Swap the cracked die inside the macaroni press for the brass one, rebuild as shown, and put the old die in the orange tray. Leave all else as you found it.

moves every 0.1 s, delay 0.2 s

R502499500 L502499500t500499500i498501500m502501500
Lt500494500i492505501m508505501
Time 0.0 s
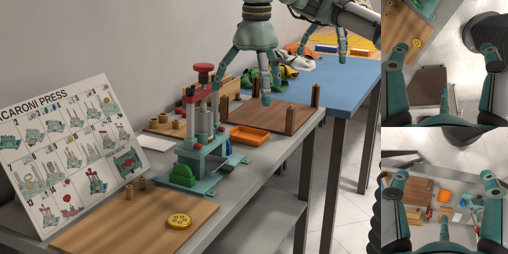C522 R602581595500600500425500434142t500418647i571541647m429541647e664533628 L536579501500600500575500566142t500582647i571459647m429459647e578537554

Lt500476506i476514506m524514506
L501498499t500459507i472516505m528516505
Lt500458504i472516503m528516503
Lt500454495i474515499m526515499
Lt500454484i480511497m520511497
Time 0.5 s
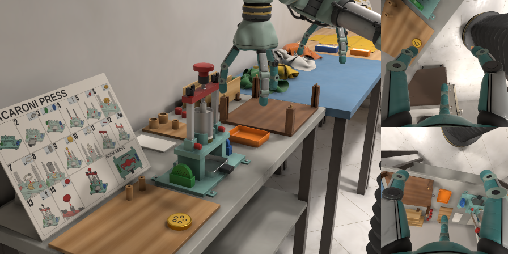C522 R603581596500600500425500434142t500418647i571541647m429541647e664533628 L536579502500600500575500566104t500559652i552470651m448470651e578537554

Lt500457476i485508495m515508495
Lt500463467i492505496m508505496
Lt500471467
Lt500482476
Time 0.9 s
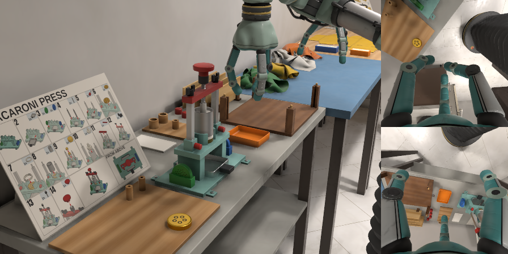C522 R603581596500600500425500434142t500418647i571541647m429541647e664533628 L536579501500600500575500566023t500501639i525485649m475485649e578537554

Lt500492485
Lt500498493
hold
hold
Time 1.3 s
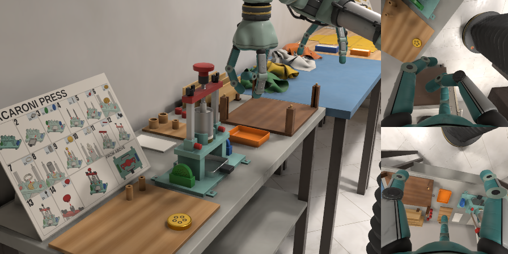C522 R603581596500600500425500434142t500418647i571541647m429541647e664533628 L536579501500600500575500566036t500472606i522488647m478488647e578537554

hold
hold
L503498499
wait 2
L502498500
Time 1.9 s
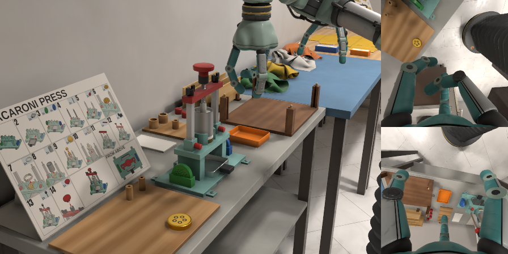C522 R603581596500600500425500434142t500418647i571541647m429541647e664533628 L536579501500600500575500566036t500471602i522488647m478488647e578537554

hold
hold
R510487502
R519475506
R529461511
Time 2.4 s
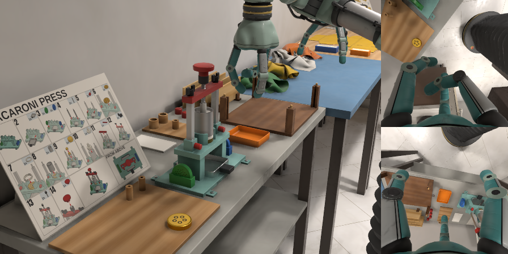C522 R603581596500600500425500434142t500418647i571541647m429541647e664533628 L536579501500600500575500566036t500471602i522488647m478488647e578536554

R534456513
R533458512
R526466509
R515480505
